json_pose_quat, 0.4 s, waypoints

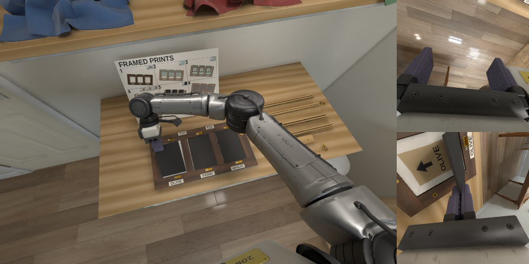R 446 63 951, -64 5 -77, -76 10 64, 2. L 220 380 1282, 0 0 -100, 0 -100 0, 94. Base. Head -20 66. Camera 216 -20 1521, 38 -14 -91, -34 -94 0
{"right": {"position": [0.446, 0.063, 0.951], "rotation": [0.236, 0.622, -0.704, -0.247], "gripper": 0.002}, "left": {"position": [0.220, 0.380, 1.282], "rotation": [0.000, -1.000, 0.000, 0.000], "gripper": 0.094}, "base": [0.000, 0.000, 0.000], "head": [-0.348, 1.151]}

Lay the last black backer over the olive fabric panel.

{"right": {"position": [0.445, 0.058, 0.950], "rotation": [0.233, 0.623, -0.703, -0.250], "gripper": 0.026}}
